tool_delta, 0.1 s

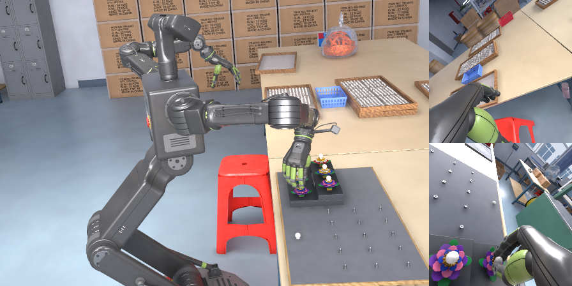R 221 742 1528, 0 100 -1, -52 -1 -85, 8, tips 14 35 124, 21 57 125, 4 59 125, -13 53 122, -28 55 110. L 1 561 2231, 0 100 0, -98 0 -21, 96, tips 15 12 123, 21 -106 124, 4 -106 125, -13 -107 122, -28 -104 102. Base. Camera 815, -3 35 94, 100 9 0

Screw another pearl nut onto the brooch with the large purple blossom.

R500501500500501549492t502507499i500495499m500499499r500500500l500500500 L500500500500500500500 B500500500
